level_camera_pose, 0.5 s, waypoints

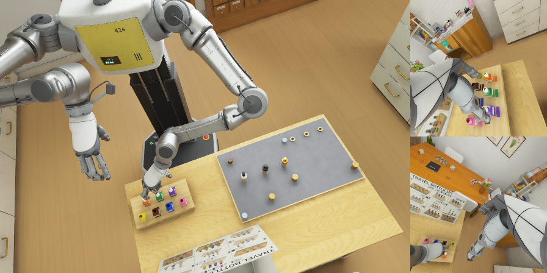R -375 706 369, 0 100 0, 5 0 -100, 104, tips 9 -10 133, 25 112 135, 7 113 135, -11 113 131. L -344 1110 433, 0 100 0, 71 0 70, 104, tips 9 10 133, 25 -108 136, 7 -112 135, -11 -43 71. Base. Camera 1253, -11 86 50, 99 13 0
R406676342500600500505500400104t500500500i500500500m500500500r500500500 L414778358500600500571500570104t500500500i500500500m500500500r500500500 B500500500

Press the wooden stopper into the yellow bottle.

L422778362500600500571500570070t504479501i501511499m500519500
